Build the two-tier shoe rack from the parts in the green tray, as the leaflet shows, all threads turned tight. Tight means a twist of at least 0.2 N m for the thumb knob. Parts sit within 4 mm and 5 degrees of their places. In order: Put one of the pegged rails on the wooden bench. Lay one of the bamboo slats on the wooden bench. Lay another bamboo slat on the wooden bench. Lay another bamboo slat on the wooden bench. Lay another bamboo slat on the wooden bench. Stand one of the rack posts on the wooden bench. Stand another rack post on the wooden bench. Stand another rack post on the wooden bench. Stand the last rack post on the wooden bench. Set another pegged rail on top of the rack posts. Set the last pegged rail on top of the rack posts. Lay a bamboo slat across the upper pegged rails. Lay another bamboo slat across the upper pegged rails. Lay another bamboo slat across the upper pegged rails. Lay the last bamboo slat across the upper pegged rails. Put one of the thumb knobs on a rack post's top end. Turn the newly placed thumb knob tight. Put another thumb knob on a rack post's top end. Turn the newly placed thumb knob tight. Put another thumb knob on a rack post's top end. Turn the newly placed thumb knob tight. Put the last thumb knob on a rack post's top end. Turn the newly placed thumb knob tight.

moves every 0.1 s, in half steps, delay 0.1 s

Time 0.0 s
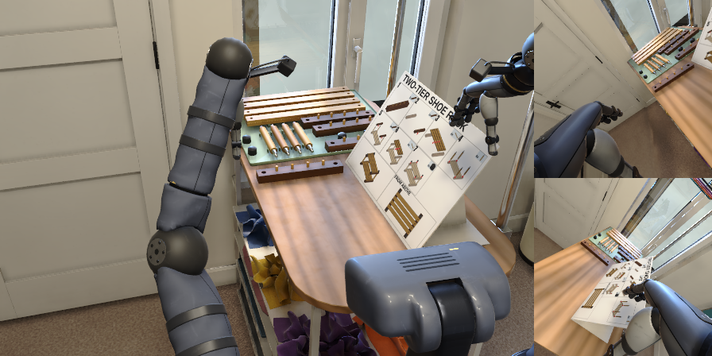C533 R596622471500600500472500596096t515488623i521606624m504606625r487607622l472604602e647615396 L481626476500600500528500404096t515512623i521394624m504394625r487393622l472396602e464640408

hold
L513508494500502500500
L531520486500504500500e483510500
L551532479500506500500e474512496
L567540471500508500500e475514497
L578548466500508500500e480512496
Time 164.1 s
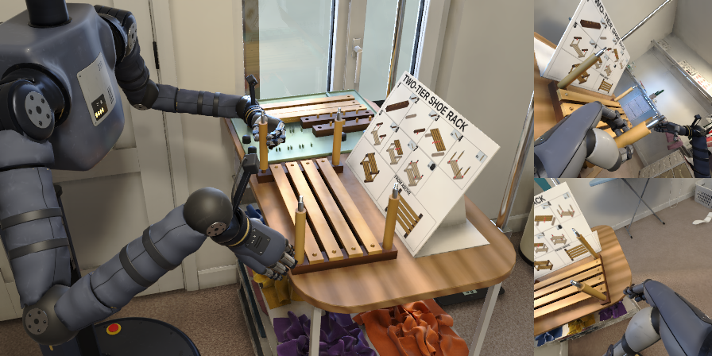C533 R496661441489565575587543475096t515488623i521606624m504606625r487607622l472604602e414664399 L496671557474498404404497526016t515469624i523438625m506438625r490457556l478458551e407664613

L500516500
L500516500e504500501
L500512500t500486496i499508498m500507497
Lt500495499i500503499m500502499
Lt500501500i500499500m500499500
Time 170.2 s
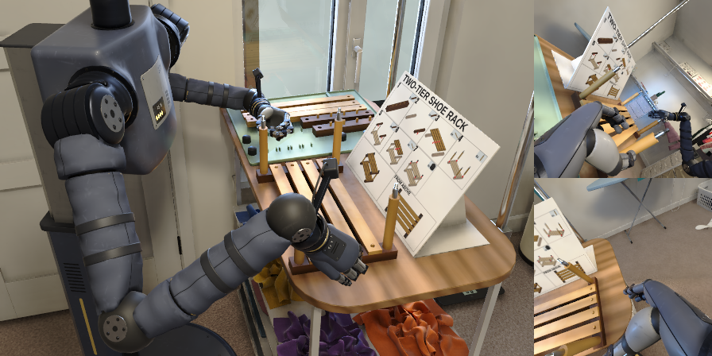C533 R528661438489565575587543475096t515488623i521606624m504606625r487607622l472604602e444664395 L500673573474498404404497526036t515479624i524428625m506428625r490460566l479461560e414655614

hold
L497498501
hold
L498500499
hold
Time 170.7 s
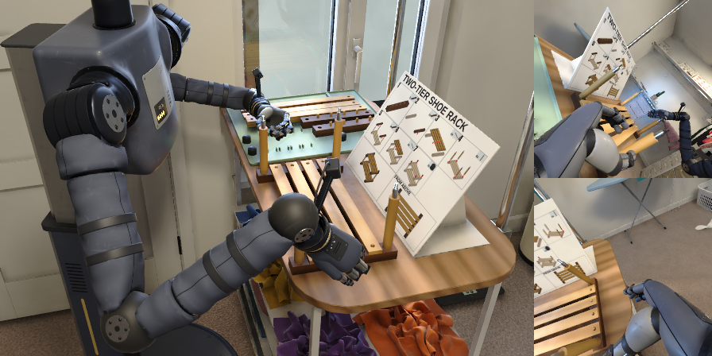C533 R528661438489565575587543475096t515488623i521606624m504606625r487607622l472604602e445664395 L500672573474498404404497526036t515479624i524428625m506428625r490460566l479461560e414654613

hold
hold
L504480501507506492500t500503500i500497500m500497500
L507460505515510484500
L510460506521514480500
L510470506524516477500
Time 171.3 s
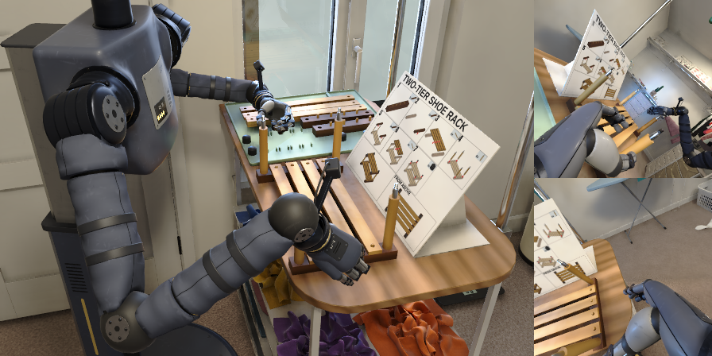C533 R528661438489565575587543475096t515488623i521606624m504606625r487607622l472604602e445664395 L501668574469507405405502531041t515481624i524425625m506425625r490460566l479461560e416653615

L512476507523516475500
L512482507523518475500
L510486506524518477500
L510486506524516477500
L510488506523516475500e526478521
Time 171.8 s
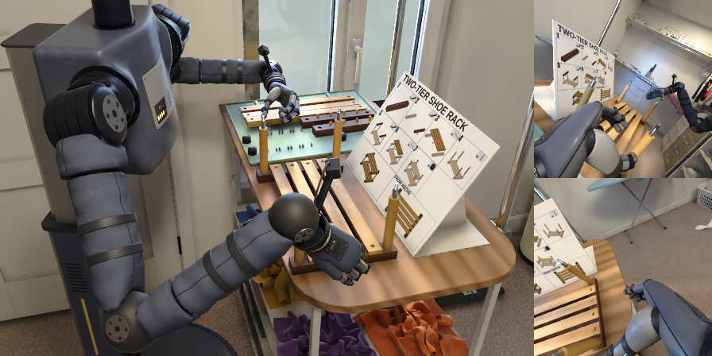C533 R528661438489565575587543475096t515488623i521606624m504606625r487607622l472604602e445664395 L503664576459536416413514548041t515481624i524425625m506425625r490460566l479461560e424648622

L512488509523516475500
L512490509524516477500
L515490510525518475500
L529494520525518475500
L543500532524516477500
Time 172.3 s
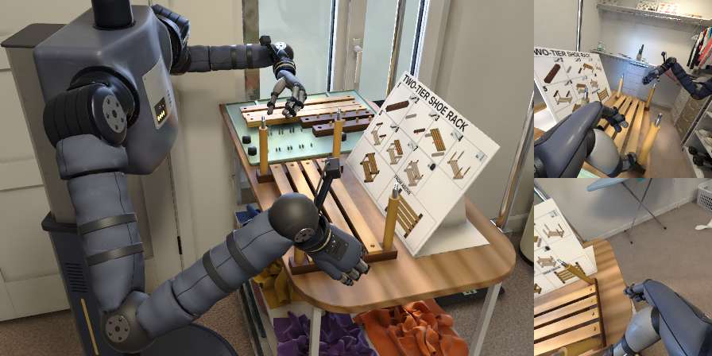C533 R528661438489565575587543475096t515488623i521606624m504606625r487607622l472604602e445664395 L507662579459562434426520565041t515481624i524425625m506425625r490460566l479461560e431643627

L559508547522516476500
L572514556523516475500
L579518561525516475500
L578522563525516475500
L578522563525516475500
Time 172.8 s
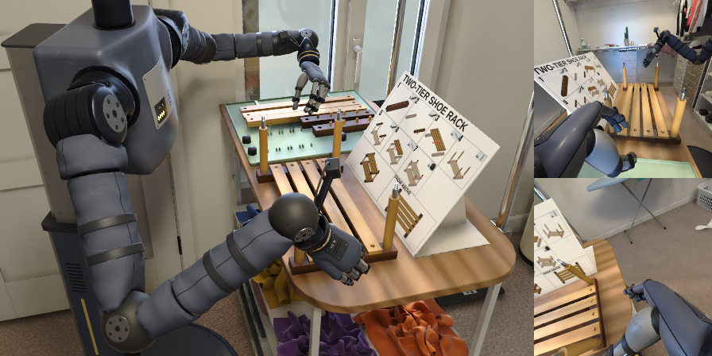C533 R528661438489565575587543475096t515488623i521606624m504606625r487607622l472604602e445664395 L525666594466583455442519579041t515481624i524425625m506425625r490460566l479461560e450636630

L579522561525516475500
L579524561525518474500
L578528559525518474500
L576530558525516475500
L574534557525516475500
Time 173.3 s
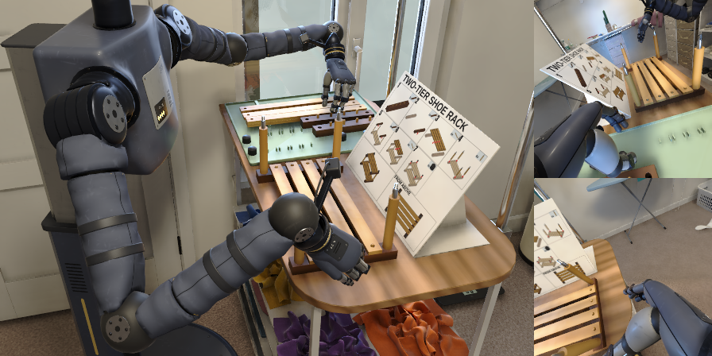C533 R528661438489565575587543475096t515488623i521606624m504606625r487607622l472604602e445664395 L547673612482596480459511591041t515481624i524425625m506425625r490460566l479461560e472634623

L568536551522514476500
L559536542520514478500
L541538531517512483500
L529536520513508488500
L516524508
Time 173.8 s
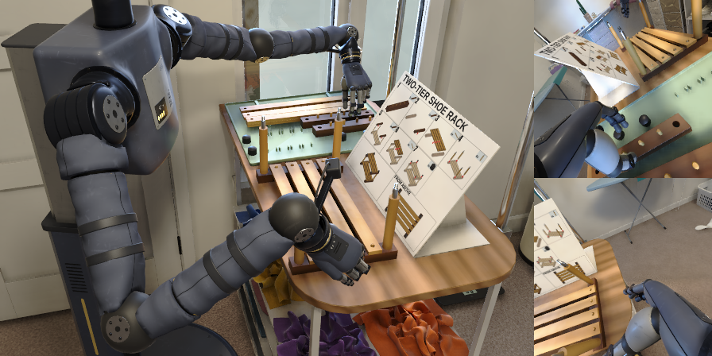C533 R528661438489565575587543475096t515488623i521606624m504606625r487607622l472604602e445664395 L562683624498600498472501596041t515481624i524425625m506425625r490460566l479461560e492628613

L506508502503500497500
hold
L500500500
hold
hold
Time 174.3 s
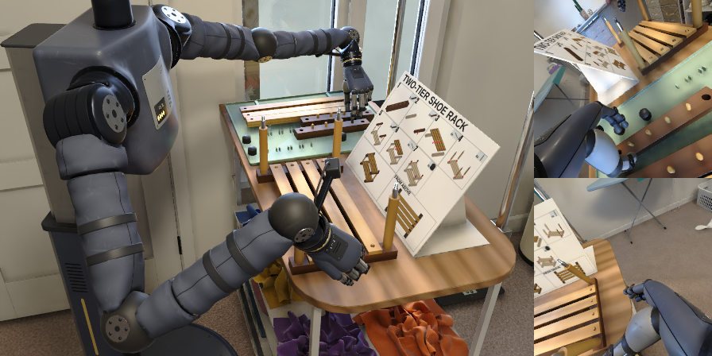C533 R528661438489565575587543475096t515488623i521606624m504606625r487607622l472604602e445664395 L563685625500600500472500596041t515481624i524425625m506425625r490460566l479461560e494627611

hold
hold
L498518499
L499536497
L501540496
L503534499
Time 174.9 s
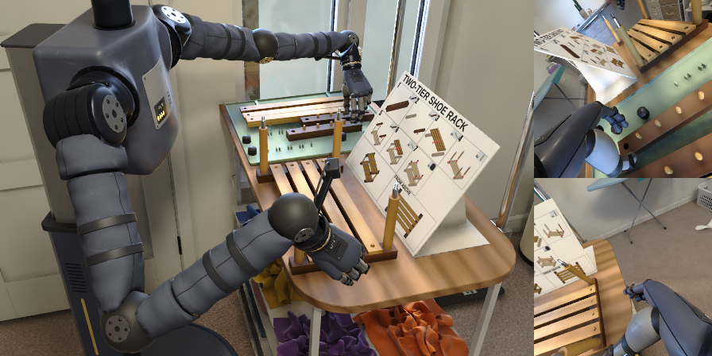C533 R528661438489565575587543475096t515488623i521606624m504606625r487607622l472604602e445664395 L563689625500600500472500596041t515481624i524425625m506425625r490460566l479461560e495627610

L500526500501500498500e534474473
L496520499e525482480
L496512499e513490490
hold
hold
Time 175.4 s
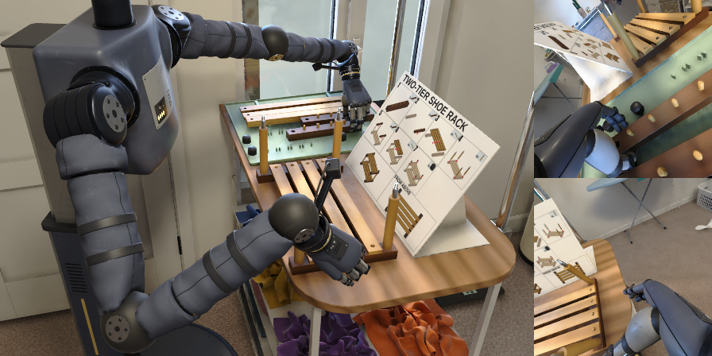C533 R528661438489565575587543475096t515488623i521606624m504606625r487607622l472604602e445664395 L563696625500600500472500596041t515481624i524425625m506425625r490460566l479461560e502623604

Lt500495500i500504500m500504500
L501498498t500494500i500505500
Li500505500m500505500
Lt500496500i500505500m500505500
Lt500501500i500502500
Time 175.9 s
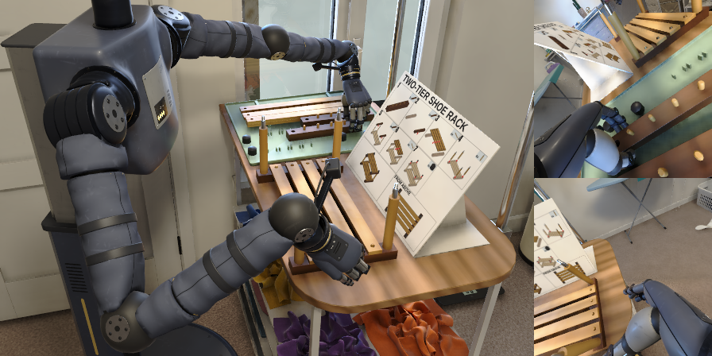C533 R528661438489565575587543475096t515488623i521606624m504606625r487607622l472604602e445664395 L563696624500600500472500596033t515477624i524429625m506429625r490460566l479461560e502622604

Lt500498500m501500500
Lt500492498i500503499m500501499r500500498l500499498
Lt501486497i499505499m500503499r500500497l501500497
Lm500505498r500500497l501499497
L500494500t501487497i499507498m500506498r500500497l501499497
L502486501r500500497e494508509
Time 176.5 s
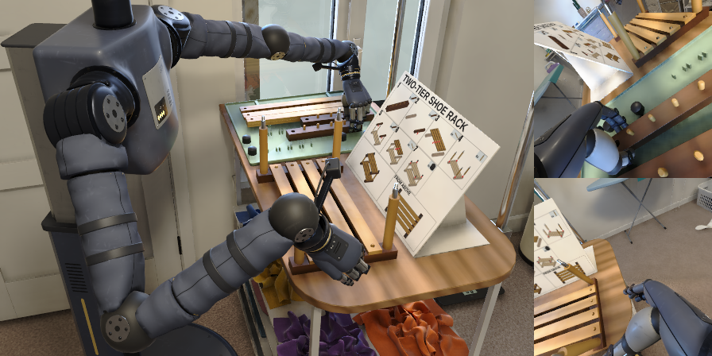C533 R528661438489565575587543475096t515488623i521606624m504606625r487607622l472604602e445664395 L563696624500600500472500596030t515475624i524430626m506430625r490460564l479461557e502622604

L504474501r500500497l500500498e467534530
L499466502r500500497l500500498e454540540
L498452506500500500500e459520533
L498446499r500499497l500499498e475502526
L499460497
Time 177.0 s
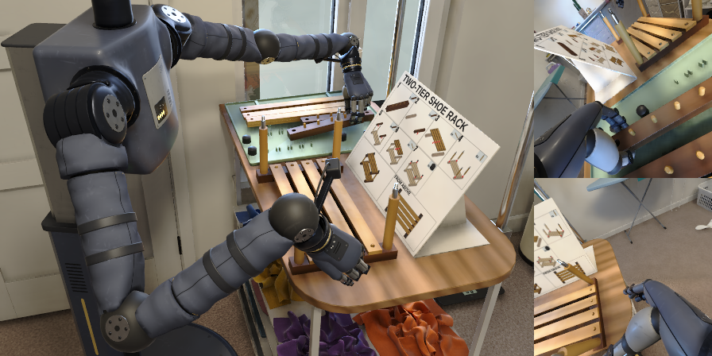C533 R528661438489565575587543475096t515488623i521606624m504606625r487607622l472604602e445664395 L564688625500600500473500596029t515475624i524431625m507431625r490460559l479460554e495628610

hold
Lr500499499l500499498
hold
hold
Lr499499499
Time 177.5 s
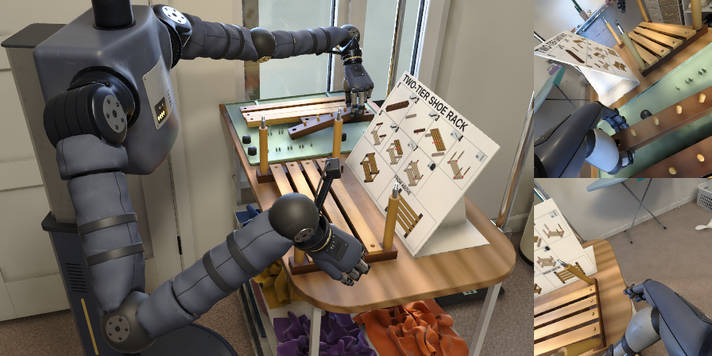C533 R528661438489565575587543475096t515488623i521606624m504606625r487607622l472604602e445664395 L563683625500600500473500596029t515475624i524431625m507431625r490458557l478458551e493627612

L501498498e507510488
Le509514482
L500500500e509512482
Le508510484
Le508508484
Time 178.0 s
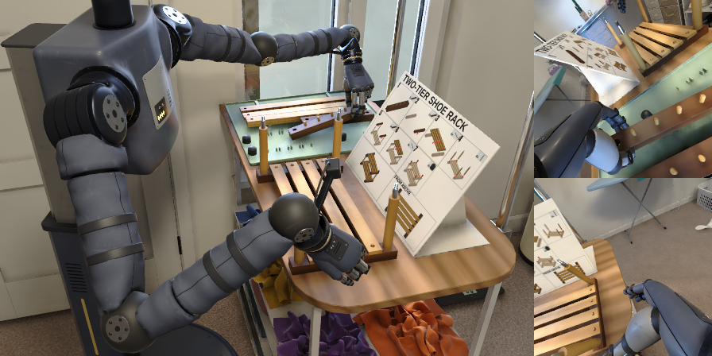C533 R528661438489565575587543475096t515488623i521606624m504606625r487607622l472604602e445664395 L564683625500600500473500596029t515475624i524431625m507431625r489458556l478458551e494630609

Le508506484
Le511506483
Le512506481
Le512502481
Le514500482
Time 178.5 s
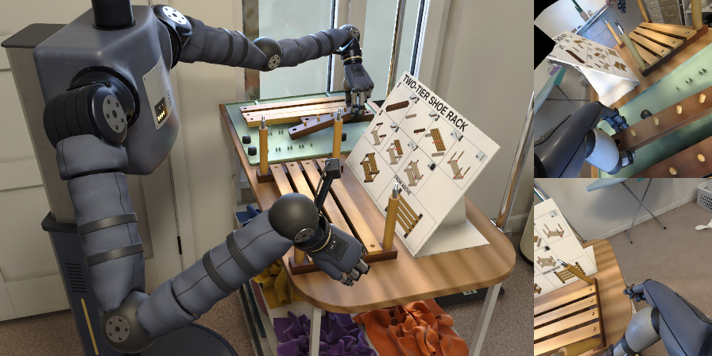C533 R528661438489565575587543475096t515488623i521606624m504606625r487607622l472604602e445664395 L564683625500600500473500596029t515475624i524431625m507431625r489458556l478458551e497632605

Le514498482
Le513498484
Le513496484
Le513494484
Le515492484
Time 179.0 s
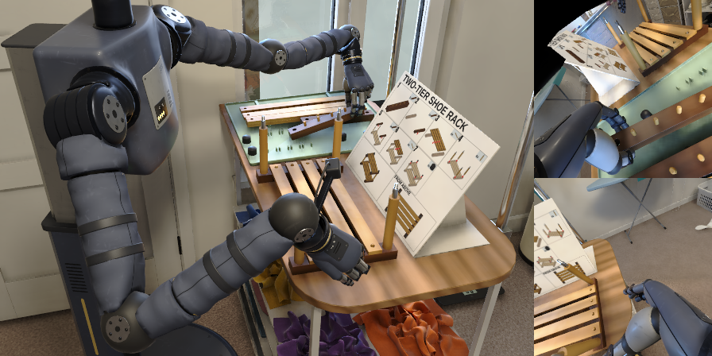C533 R528661438489565575587543475096t515488623i521606624m504606625r487607622l472604602e445664395 L564683625500600500473500596029t515475624i524431625m507431625r489458556l478458551e501631601

Le513490484
Le514488486
Lt502487497r500499500e513488488
Le513488488
Le511486489
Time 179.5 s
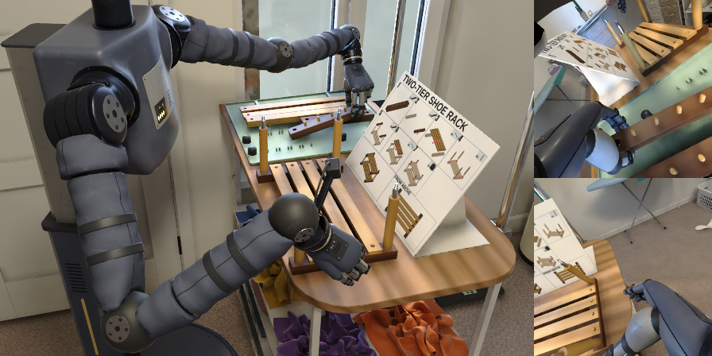C533 R528661438489565575587543475096t515488623i521606624m504606625r487607622l472604602e445664395 L564683625500600500473500596029t515475624i524431625m507431625r489457556l478458551e504629597

Le511484489
Le511482494
Le511480494
Le509482493
L501508498
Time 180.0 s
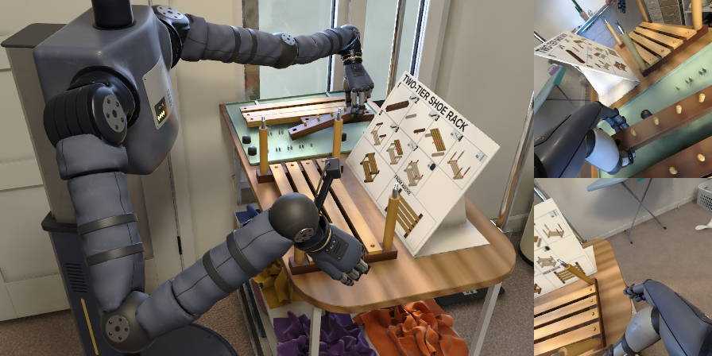C533 R528661438489565575587543475096t515488623i521606624m504606625r487607622l472604602e445664395 L564683625500600500473500596029t515475624i524431625m507431625r490457556l478458551e507625595

L500522500
L497534501
L497538501
L500534500
L500528500e472490545
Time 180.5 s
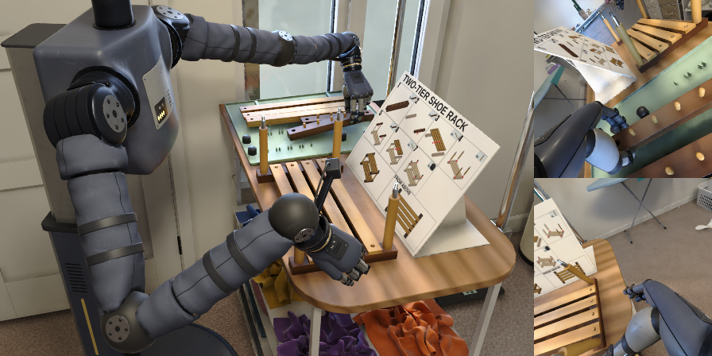C533 R528661438489565575587543475096t515488623i521606624m504606625r487607622l472604602e445664395 L563690625500600500473500596029t516475624i524431625m507431625r490457556l478458551e505625598

L498522499e479492532
L499514497e491502505
L499508497t501494499i500503500m500503500e502506490
Lt500499500i500500501m500501500e502506490
Lt500502500i500499500m500499500
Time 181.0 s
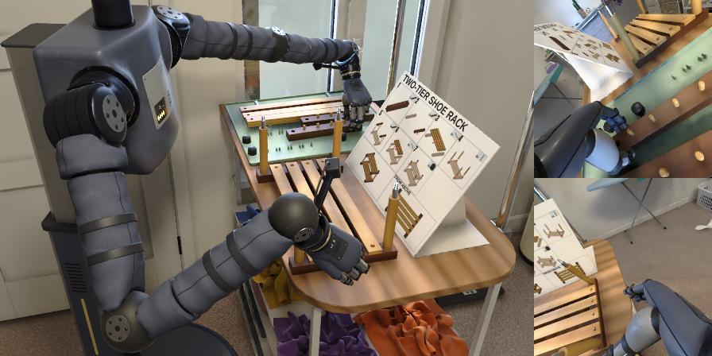C533 R528661438489565575587543475096t515488623i521606624m504606625r487607622l472604602e445664395 L563695624500600500473500596030t516475624i524431625m507430625r490457556l478458551e502625604

L500500500t500503500i500498500m500497500
Lt500503500i500496500m500496500
Lt500503500i500497500
Li500497500m500498500r500502503l500501503
Lt500502500r500501503
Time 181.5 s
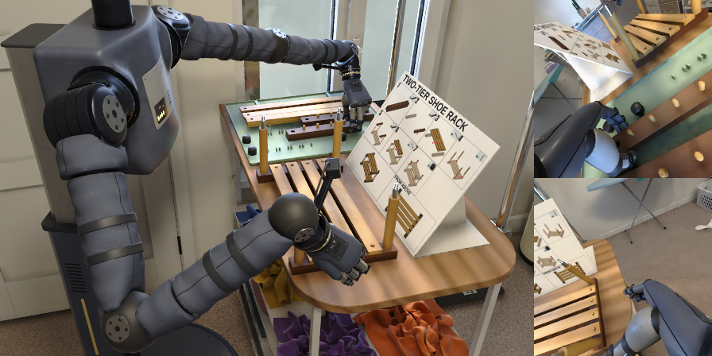C533 R528661438489565575587543475096t515488623i521606624m504606625r487607622l472604602e445664395 L563695624500600500473500596038t515480624i524427626m507426625r490457556l478458551e502625603

Lm500499500r500502506l501502506
Li500499500r500501504l501501503
Lr500500504
Lr500500502l500500502
Lr500500502
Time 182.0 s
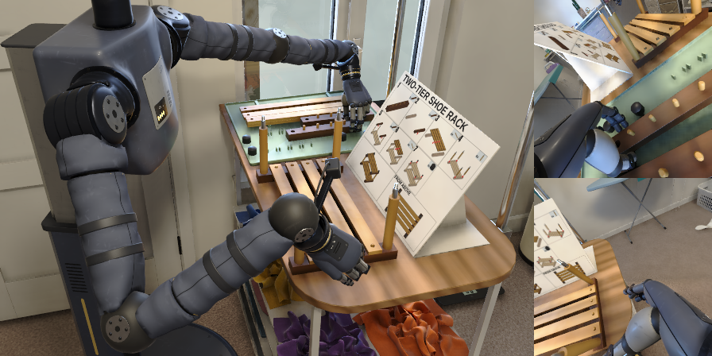C533 R528661438489565575587543475096t515488623i521606624m504606625r487607622l472604602e445664395 L563695624500600500473500596041t515481624i524425626m507425625r490459563l478460556e502625603

Lr500500502
Lr500500502l500500502
hold
L499496502r500501501l501500501
L497480503
L489464500
L472466489e544522410
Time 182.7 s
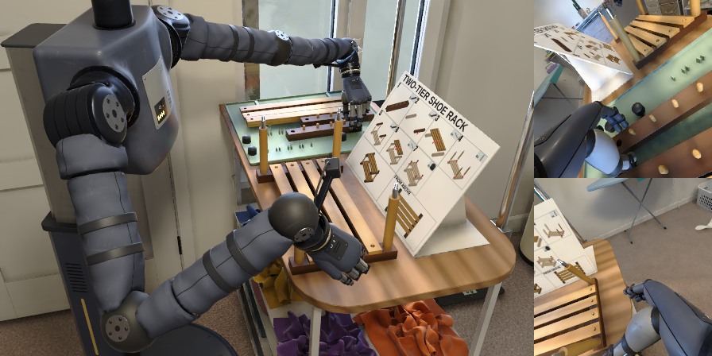C533 R528661438489565575587543475096t515488623i521606624m504606625r487607622l472604602e445664395 L563693625500600500473500596041t515481624i524425626m507425625r490460566l479460559e503626601

L455474484
L445480481
L440484483e518512432
L438488484e525482441
L445490482499502502500e525466452
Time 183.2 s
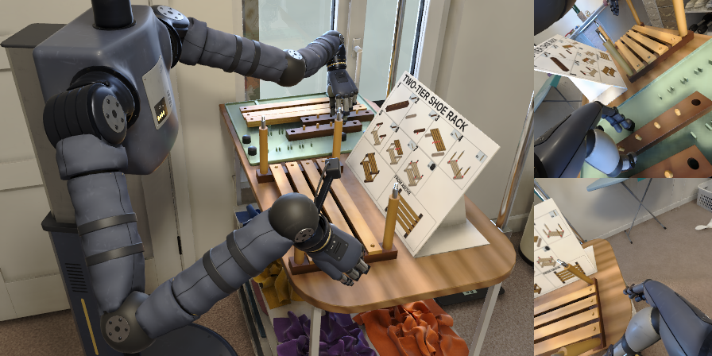C533 R528661438489565575587543475096t515488623i521606624m504606625r487607622l472604602e445664395 L550686621501600500472500596041t515481624i524425626m507425625r490460566l479460559e512631579

L457492483e519470469
L476496490e508484484
L492500499
hold
hold
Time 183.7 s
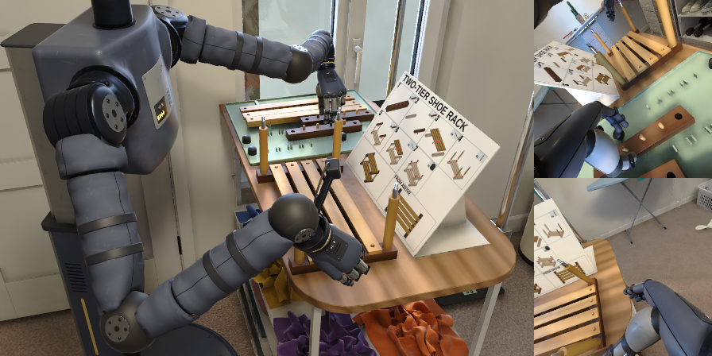C533 R528661438489565575587543475096t515488623i521606624m504606625r487607622l472604602e445664395 L542685618500600500473500596041t515481624i524425626m507425625r490460566l479460559e516626571

L498518499e500500504
L498534499499500502500e499498508
L497538501e496504509
L499534502
L500530500
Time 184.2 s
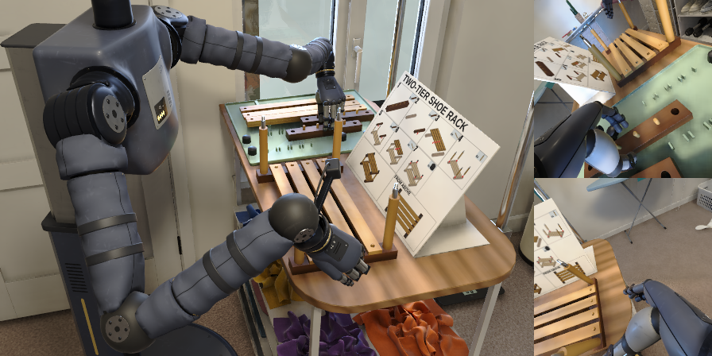C533 R528661438489565575587543475096t515488623i521606624m504606625r487607622l472604602e445664395 L542692619499600500473500596041t515481624i524425626m507425625r490460566l479460559e515626573

L500522500
L500512500
hold
hold
Lt500496500i500505500m500505500
Lt500495500
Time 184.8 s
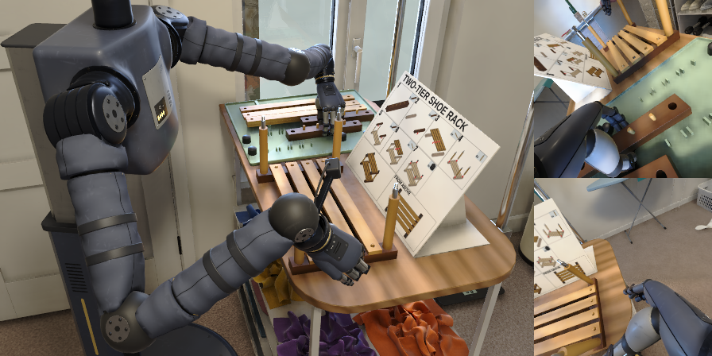C533 R528661438489565575587543475096t515488623i521606624m504606625r487607622l472604602e445664395 L542696619499600500473500596041t515481624i524425626m507425625r490460566l479460559e514629574

Lt500495500i500506500m500505500
Lt500496500i500506500m500506500
Lt500501500i500503500m500503500
Lt500496499m499502499r500500499
Lt501489498i499503499m499503498r500500497l500500498
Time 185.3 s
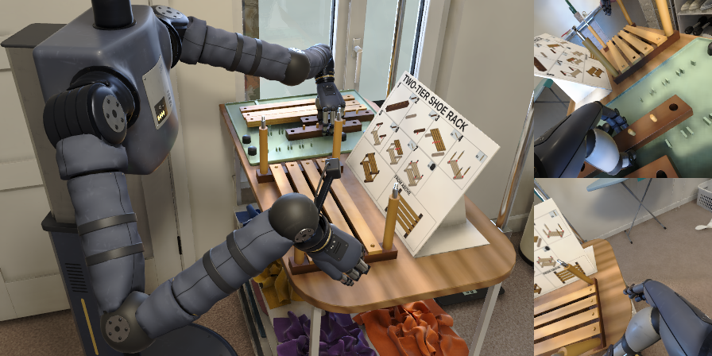C533 R528661438489565575587543475096t515488623i521606624m504606625r487607622l472604602e445664395 L542696619499600500473500596032t515478625i524432626m507431626r490460566l479460559e514629574

Lt501485497i499505498m500504498
Lt501487497m500505498r500500497l501500497
L498492499t501487497i499507498m500507498r500500497
L498484499r500500497l501499498
L501472498r500500497l500500498
